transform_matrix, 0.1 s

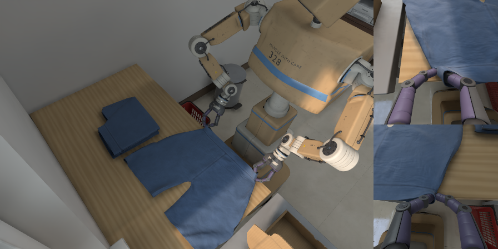R 342 -177 21, 64 7 -77, 3 -100 -6, 0, tips 0 -10 143, 0 6 143. L 354 204 21, 64 -3 -77, -1 -100 3, 0, tips 0 12 145, 0 -5 144. Base. Camera 988 383 1157, -40 -44 -80, -78 62 4
right matrix: 0.768 0.030 0.640 0.342 -0.018 -0.998 0.068 -0.177 0.641 -0.063 -0.765 0.021; gripper: 0.000; thumb: 0.000 -0.010 0.143; index: 0.000 0.006 0.143
left matrix: 0.768 -0.007 0.641 0.354 0.013 -1.000 -0.027 0.204 0.641 0.029 -0.767 0.021; gripper: 0.000; thumb: 0.000 0.012 0.145; index: 0.000 -0.005 0.144
base: 0.000 0.000 0.000

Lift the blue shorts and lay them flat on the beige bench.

right matrix: 0.768 0.029 0.640 0.341 -0.018 -0.998 0.067 -0.177 0.640 -0.063 -0.766 0.020; thumb: 0.000 -0.008 0.143; index: 0.000 0.002 0.142
left matrix: 0.768 -0.008 0.641 0.352 0.013 -1.000 -0.028 0.203 0.641 0.029 -0.767 0.020; gripper: 0.021; thumb: 0.000 0.018 0.147; index: 0.000 -0.021 0.148
